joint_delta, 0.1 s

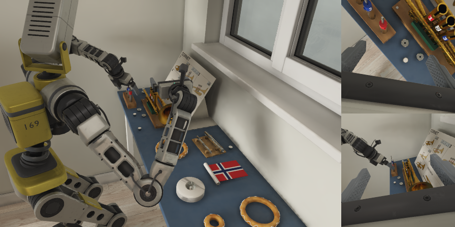R joints 19 47 18 123 -66 67 -29, 397 -206 348, 42 91 -7, 91 -42 2, 110. L joints 98 46 -99 124 -117 87 98, 449 175 141, 48 14 -87, 30 -95 2, 110. Torso joints 329. Base. Camera -200 -924 763, 56 65 -52, 77 -64 2

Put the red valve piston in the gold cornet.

R501501500500500500500500 L537490448502462524571500 B500500500
